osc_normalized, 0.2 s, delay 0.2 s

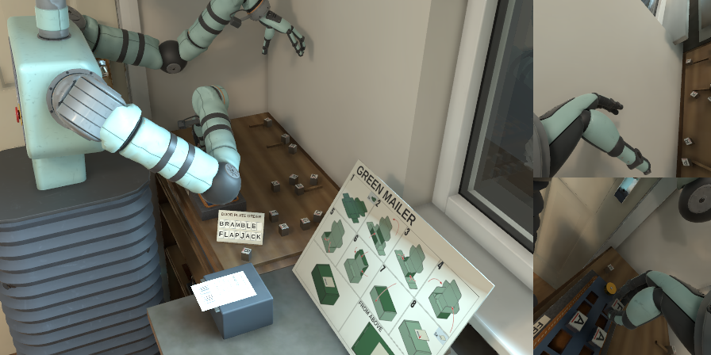R 354 75 103, 1 1 -100, 8 100 1, 14, tips 13 25 104, 20 52 105, 5 51 105. L 597 76 335, 18 12 -98, -81 58 -7, 81, tips 12 10 103, 20 -89 104, 5 -89 105. Base. Camera -42 -1314 933, 33 77 -55, 92 -39 0

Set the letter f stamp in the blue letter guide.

[-0.026, 0.005, -0.042, 0.000, 0.000, 0.000, 1.00, 0.000, 0.000, 0.000, 0.000, 0.000, 0.000, 0.000, 0.000, 0.000, -0.001, 0.002, 0.000, 0.000, 0.000, 0.000, -1.00, 0.000, 0.000, 0.000, 0.000, 0.000, 0.000, 0.000, 0.000, 0.000, 0.000, 0.000, 0.000]
